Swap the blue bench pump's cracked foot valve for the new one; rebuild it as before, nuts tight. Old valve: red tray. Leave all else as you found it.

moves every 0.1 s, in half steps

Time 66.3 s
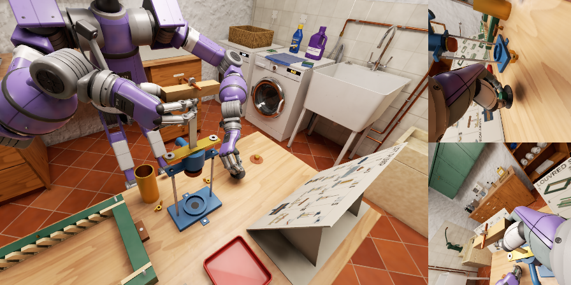C539 R489547338582522554549524416000t512539623i523551625m506555625r490543555e377574348 L530631372552575459562500579014t515468624i522437626m504441625r488446621e521569480

L559536500498490499500
L529538501498494499500
L510534503
L499518502
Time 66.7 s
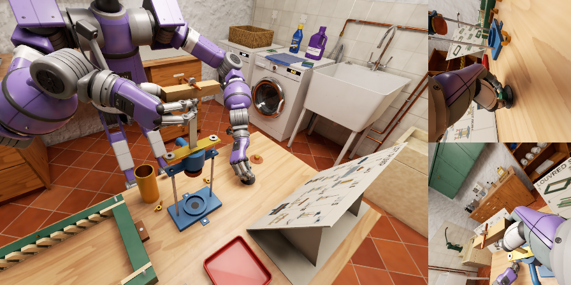C539 R489547338582522554549524416000t512539623i523551625m506555625r490543555e377574348 L538637372555574461557500582014t515468624i522437626m504441625r488446621e520571477

hold
hold
hold
Lt501492498i499506498m500501500
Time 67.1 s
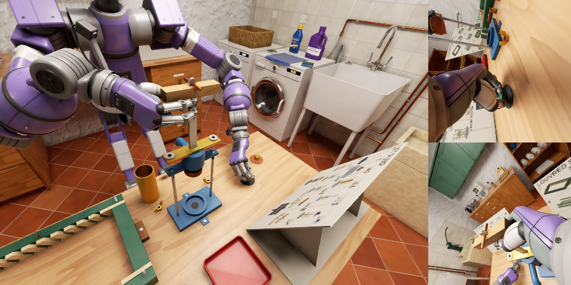C539 R489547338582522554549524416000t512539623i523551625m506555625r490543555e377574348 L538639372555574461557500582014t515468624i522437626m504442625r488446621e520572477

Lt500499500i500501500m500501500
Lt500501500i500499500m500499500r500499500
L500500500t500501500i500499500m500498500r500498500
Lt500502500i500498500m500497500r500497500
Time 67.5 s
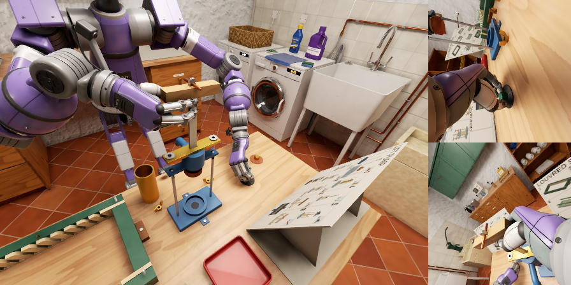C539 R489547338582522554549524416000t512539623i523551625m506555625r490543555e377574348 L538639372555574461557500582017t515470625i521436626m504441625r488445621e520572477

Lt500502500i500497500m500496500r500497500
Lt500507500i500492500m500490500r500490500
Lt500505500i500491500r500487500
Li500492500
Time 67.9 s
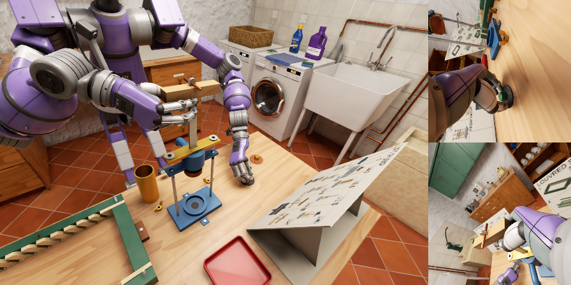C539 R489547338582522554549524416000t512539623i523551625m506555625r490543555e377574348 L538639372555574461557500582031t515476625i521429625m504432625r488435621e520572476

hold
Lr500498500
Li499500500
L499488502i500504500
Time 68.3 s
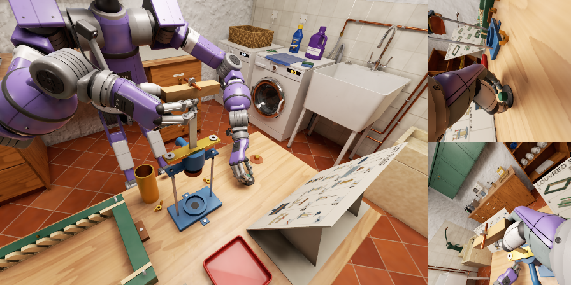C539 R489547338582522554549524416000t512539623i523551625m506555625r490543555e377574348 L538639372555574462557500582034t515477625i521425625m504430625r488429621e520572476

L498466503
L501450513i500503500
L509450529500496500500
L524462549502492501500i500501500
